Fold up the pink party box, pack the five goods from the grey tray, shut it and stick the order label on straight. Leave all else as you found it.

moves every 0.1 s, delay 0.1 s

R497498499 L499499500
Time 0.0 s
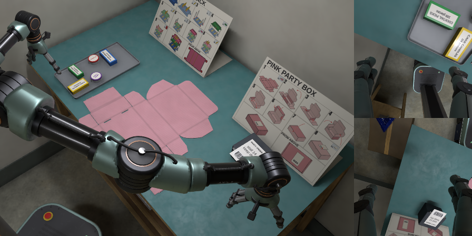C552 R556748356500600500412500547126t500425646i512574647m488574647e479670349 L357781541500600500588500453126t500575645i512426647m488426647e320724470

hold
hold
R498498500
hold
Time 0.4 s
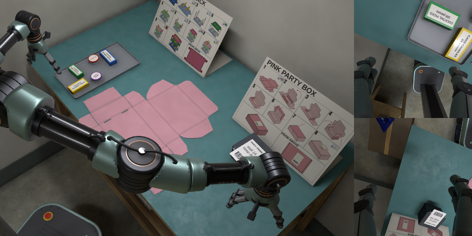C552 R556748356500600500411500547126t500425646i512574647m488574647e479670349 L357781541500600500588500453126t500575645i512426647m488426647e320724471

hold
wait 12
R497500500500501500500t500501500i500499500m500499500 L499497500t500499500i500501500m500501500
R494506502500505501500t500509500i500491500m500491500 L504483504500500499500t500491500i500509500m500509500
R490514504500511502500t500512500i500488500m500488500 L510471511500500498500t500488500i500512500m500512500
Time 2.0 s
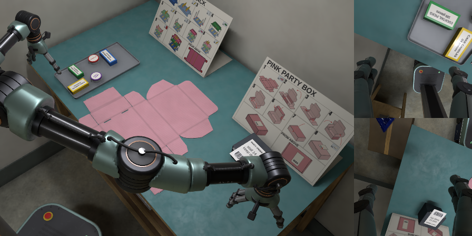C552 R556748356500600500412500548126t500426646i512573647m488573647e479671349 L357780541500600500588500453126t500574646i512427647m488427647e320723471

R485524509500519503500t500511500i500489500m500489500 L519475519500500496500t500489500i500511500m500511500
R480533514500526504500t500508499i500490499m500490499 L525488524500500495500t500492500i500511500m500511500
R475540522500531505500t500506500i500489500m500489500 L531493529500500495500t500493500i500511500m500511500
R472542529499535506500t500506500i500489500m500489500 L535491531501500494500t500494500i500511500m500511500
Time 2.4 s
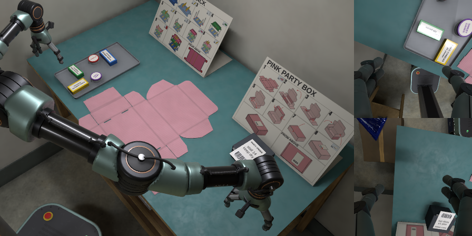C552 R550760361494600501430496571100t500440646i512557647m488557647e477680351 L366772549505600500588495453101t500560646i512442647m488442647e327715481

R471531535498535507500t500506500i500488500m500488500 L533484528501500494500t500494500i500511500m500511500
R471517538497534507500t500507500i500489496m500489496 L527478522501500495500t500494499i500511496m500511496
R470506541497533506500t500508500i500489491m500489491 L520477516501500496500t500493500i500511492m500511492
R470502543496533505500t500509500i500487485m500487485 L513483510501500497500t500492499i500513485m500513485
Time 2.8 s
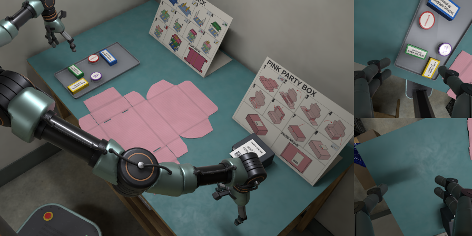C552 R540771374487599502467494594081t500446646i512545646m488545646e475687353 L379767559511599500588490453082t500554646i512455646m488455646e333705490

R471499546496531505500t500509497 L506491504500500498500t500491496i500510487m500510487
R471498550496530505500t500509492i500497493m500497493 Lt500491493i500504493m500504493
R472497552495529505500t500509489i500499497m500499497 L499499500t500491490i500502497m500502497
R472495553495528505500t500510487 Lt500490488
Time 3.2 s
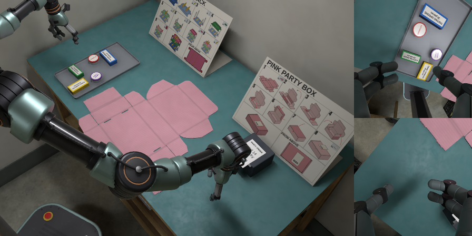C552 R527772396480598503516500599055t500459641i512532631m488532631e472694356 L383762562514599500588488453056t500541641i512468631m488468631e335700493

R472494554495527504500t500510496i500496499m500496499 Lt500490496i500503498m500503498
R472494554494526503500t500498502i500499500m500499500 Lt500502502i500500499m500500499
R472495556494526503500t500499498 Lt500501499i500499500m500499500
R472495557494525502500t500502498i500498499m500498499 Lt500498496i500501500m500501500
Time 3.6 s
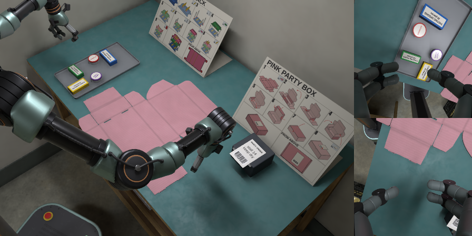C552 R516771419476597504552510585047t500466635i512530630m488530630e469703368 L383762562514599500588488453048t500535635i512470630m488470630e335700493

R473495556494524501500t500511496i500493498m500493498 Lt500491497i500506499m500506499
R472496557495524501500t500501498i500501500m500501500 L498499499t500498497i500500501m500500501
R472496558495524501500t500498498 Lt500501498i500498501m500498501
R473497556495523500500
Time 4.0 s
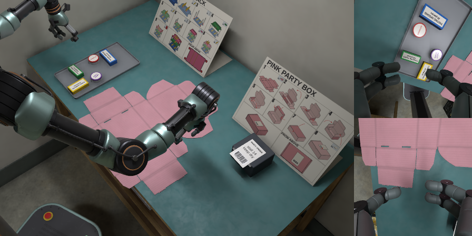C552 R505769443476597504577517561039t500471631i512528630m488528630e463711385 L383762562514599500588488453041t500530630i512472630m488472630e335700493

R472497557495523500500
R471498556495522499500
R472499554496522499500
R472499552496522498500
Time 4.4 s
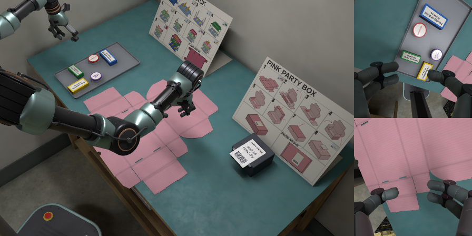C552 R494769467477597505593520532045t500468630i512530630m488530630e455713405 L383762562514599500588488453045t500532629i512469631m488469631e335700493

R472499551497521498500
R471499552497521497500
R472500550498522497500
R471500549498522497500
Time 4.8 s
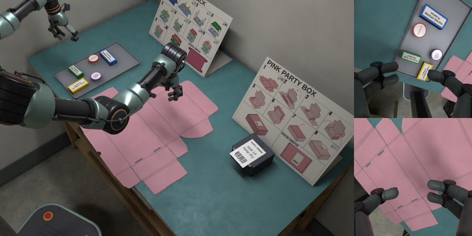C552 R483769489482598506598518500045t500468630i512531630m488531630e446710422 L383762562514599500588488453045t500532629i512469631m488469631e335700492

R471501546499521497500
R471499545500521497500
R474490538500519497500
R477480532501517497500
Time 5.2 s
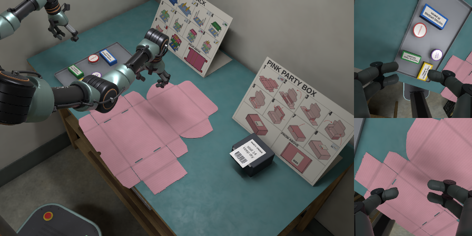C552 R472770509488599509594515470045t500468630i512531630m488531630e439703435 L382762563514599500588488453045t500532629i512469631m488469631e335700492

R482479523501513498500
R487483515501509499500
R493490507501505499500
hold
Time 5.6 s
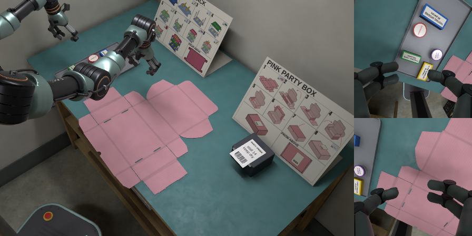C552 R466762518492599512588512455045t500468630i512531630m488531630e435700440 L382762563514599500588488453045t500532629i512469631m488469631e335700492

hold
hold
hold
hold
R499498497 L498498498
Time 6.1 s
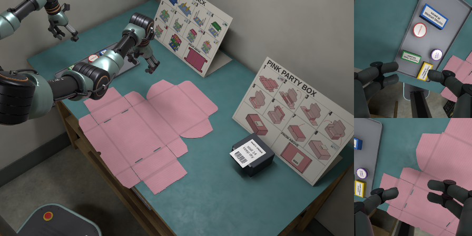C552 R465762519492599512588512454045t500468630i512531630m488531630e434701440 L382762562514599500588488453045t500532629i512469631m488469631e335700492

L498497497
R499498497
hold
hold
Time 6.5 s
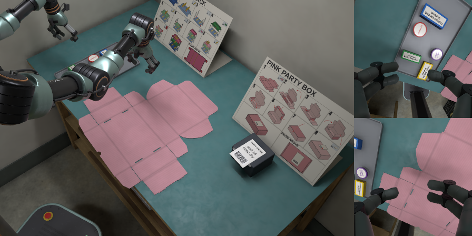C552 R465762518492599512588512454045t500468630i512531630m488531630e434701439 L382762562514599500588488453045t500532629i512469631m488469631e335701492

hold
B500500498
B499499488
B497498473
B495497457
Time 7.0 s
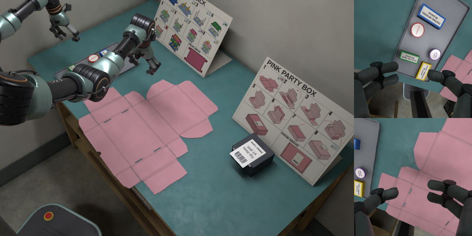C552 R469762514493599512586512451045t500468630i512531630m488531630e436701435 L388762561514599500586487450045t500532629i512469631m488469631e338701492

B494497444
B493496434
B492496427
B491496425
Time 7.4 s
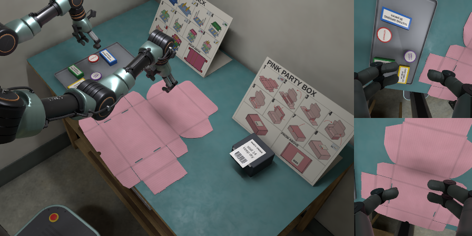C552 R490762486495599513576512436045t500468630i512531630m488531630e442702415 L418762547514599497575488435045t500532629i512469631m488469631e356701488

B492496428
B493496435
B494497445
B495497456
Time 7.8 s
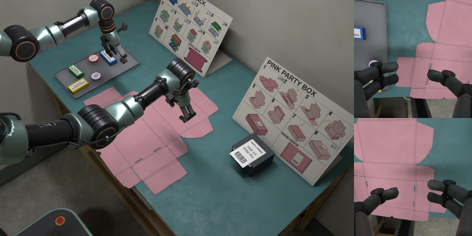C552 R504762453498599514563513423045t500468630i512531630m488531630e444701393 L445762527513599495562488422045t500532629i512469631m488469631e374701481

B497498472
hold
hold
hold
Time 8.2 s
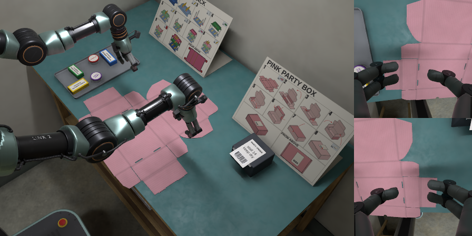C552 R507762444498599514559513420045t500468630i512531630m488531630e445701387 L452762520513599494558488419045t500532629i512469631m488469631e378701479

hold
hold
hold
hold
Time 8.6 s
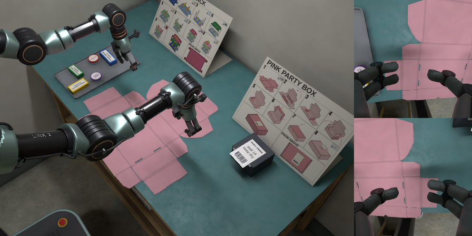C552 R507762445498599514559512420045t500468630i512531630m488531630e444701388 L452762521513599494558488419045t500532629i512469631m488469631e378701479

hold
hold
hold
hold
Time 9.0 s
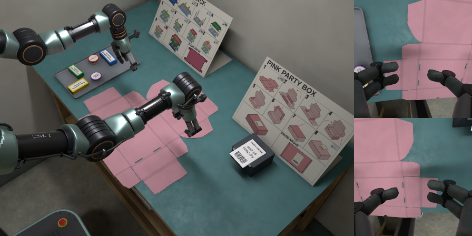C552 R507762445498599514559512420045t500468630i512531630m488531630e444701388 L452762521513599494558488419045t500532629i512469631m488469631e378701479

hold
R499502499e502500501 L498502499e502500502
R499509499e502507501 L498509499e502507502
R498517499e502515501 L498518499e502514502
R499523499e502517501 L499523499e502517502
